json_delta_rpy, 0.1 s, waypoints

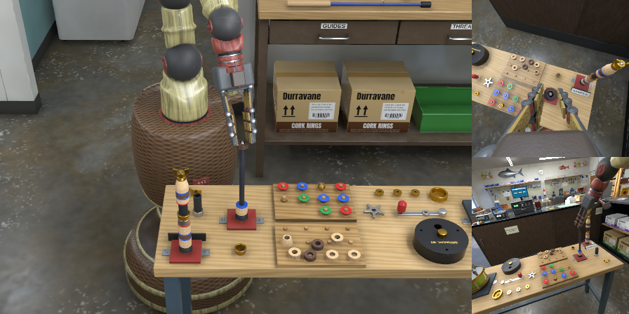R 597 -4 281, 45 0 -90, 0 -100 0, 30. Base. Camera 1798 -462 1153, -76 28 -59, 34 94 0

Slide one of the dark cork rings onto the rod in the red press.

{"arm": {"position": {"x": 0.0, "y": 0.0, "z": -10.0}, "rotation": {"roll": 0.0, "pitch": -0.4, "yaw": -0.6}, "grip": 0.16}, "base": {"forward": -0.2, "left": 0.7, "turn_left": 0.0}}
